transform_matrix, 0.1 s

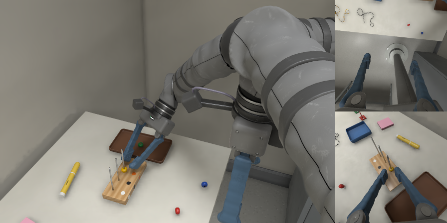R 657 -243 49, 51 49 -71, 70 -72 1, 23. L 414 38 305, 0 0 -100, -37 -93 0, 124. Camera 520 381 724, 4 -79 -62, -100 -5 0
right matrix: 0.504 0.695 0.513 0.657 0.494 -0.719 0.489 -0.243 0.709 0.007 -0.706 0.049; gripper: 0.023
left matrix: 0.929 -0.369 0.000 0.414 -0.369 -0.929 -0.001 0.038 0.000 0.001 -1.000 0.305; gripper: 0.124

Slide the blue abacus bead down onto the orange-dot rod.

right matrix: 0.671 0.586 0.455 0.617 0.339 -0.787 0.515 -0.256 0.660 -0.191 -0.727 0.064; gripper: 0.034
